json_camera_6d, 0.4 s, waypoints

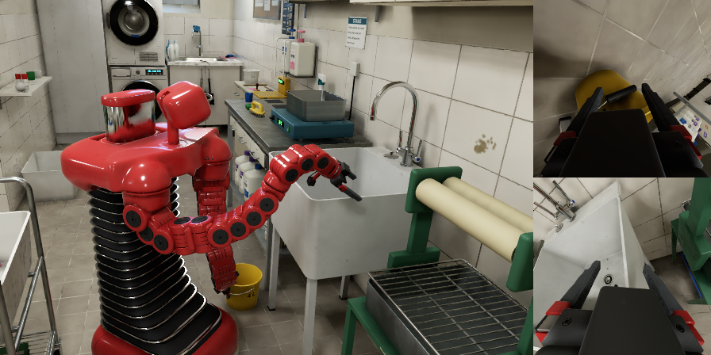R 305 34 1464, 65 41 64, 8 80 -59, 80. L -222 579 2173, -5 45 89, -66 -68 31, 72. Camera 1448, 4 -93 -36
{"right": {"position": [0.305, 0.034, 1.464], "rotation": [0.752, -0.439, -0.492, 0.079, 0.801, -0.594], "gripper": 0.080}, "left": {"position": [-0.222, 0.579, 2.173], "rotation": [-0.747, 0.574, -0.337, -0.663, -0.683, 0.306], "gripper": 0.072}}

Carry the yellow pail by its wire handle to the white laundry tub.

{"right": {"position": [0.305, 0.033, 1.463], "rotation": [0.752, -0.439, -0.492, 0.079, 0.801, -0.594], "gripper": 0.080}, "left": {"position": [-0.223, 0.577, 2.189], "rotation": [-0.797, 0.517, -0.311, -0.600, -0.734, 0.317], "gripper": 0.072}}
